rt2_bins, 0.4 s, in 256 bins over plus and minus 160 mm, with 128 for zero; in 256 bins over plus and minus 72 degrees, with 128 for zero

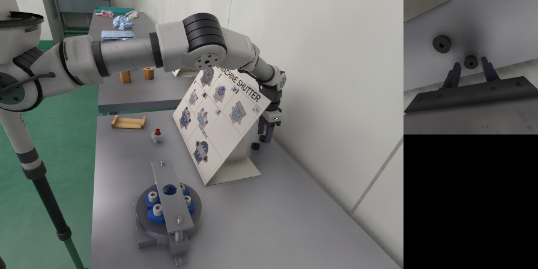R 911 140 27, 10 -1 -99, 0 100 -1, 48. Base. Camera 462 -500 503, 25 79 -56, 97 -24 8

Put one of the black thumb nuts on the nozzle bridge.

0 128 128 125 128 128 128 237 128 128 128
